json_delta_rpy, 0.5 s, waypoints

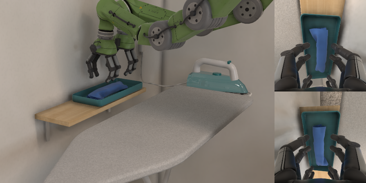R 668 -78 91, 10 1 -99, -99 -5 -10, 56, tips 19 -36 146, 18 36 146, -18 36 147, -18 -36 147. L 662 55 89, 10 0 -99, 99 5 10, 56, tips 19 36 146, 18 -36 147, -18 -36 146, -18 36 147. Base. Camera -358 1422 510, 51 -81 -27, -84 -54 1

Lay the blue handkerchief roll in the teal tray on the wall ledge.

{"right": {"position": {"x": -39.9, "y": -17.3, "z": 54.3}, "rotation": {"roll": -0.1, "pitch": 0.5, "yaw": 0.0}, "thumb": {"thumb_x": 0.0, "thumb_y": -0.4, "thumb_z": 0.0}, "index": {"index_x": 0.0, "index_y": 0.8, "index_z": 0.0}, "middle": {"middle_x": 0.0, "middle_y": 0.0, "middle_z": 0.1}, "ring": {"ring_x": 0.0, "ring_y": 0.1, "ring_z": 0.0}}, "left": {"position": {"x": -40.8, "y": 14.2, "z": 55.5}, "rotation": {"roll": 0.1, "pitch": 0.4, "yaw": 0.0}, "thumb": {"thumb_x": 0.0, "thumb_y": 0.1, "thumb_z": 0.0}, "index": {"index_x": 0.0, "index_y": -0.3, "index_z": 0.0}, "middle": {"middle_x": 0.0, "middle_y": -0.6, "middle_z": 0.0}, "ring": {"ring_x": 0.0, "ring_y": -0.1, "ring_z": 0.1}}, "base": {"forward": 0.1, "left": -0.1, "turn_left": 0.0}}
